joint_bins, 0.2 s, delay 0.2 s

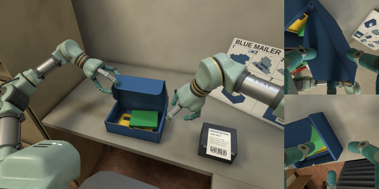R joints 122 36 -102 102 -84 80 9, 492 -75 145, 13 39 -91, -83 -46 -32, 63, tips 0 -40 147, 35 19 147, -34 20 146. L joints 100 50 -83 74 -65 96 -7, 548 197 175, -1 -85 -53, 100 -5 6, 58, tips 0 37 146, 32 -19 146, -32 -18 146. Torso joints 134. Base. Camera 34 -134 615, 71 30 -64, 35 -94 -5

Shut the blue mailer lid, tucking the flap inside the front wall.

114 132 141 95 153 133 102 114 128 128 128 128 128 128 128 128 128 128 128 128 128 128 128 128 97 128 128 128 128 128 128 128 128 128 128 128 128 128
